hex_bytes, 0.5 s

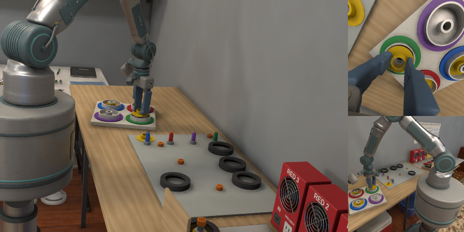R -79 613 1767, 0 100 0, -64 0 77, 35. Base. Camera 676, 4 33 94, 99 -11 0

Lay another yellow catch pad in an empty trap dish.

7FF801845800800800FFF800800800
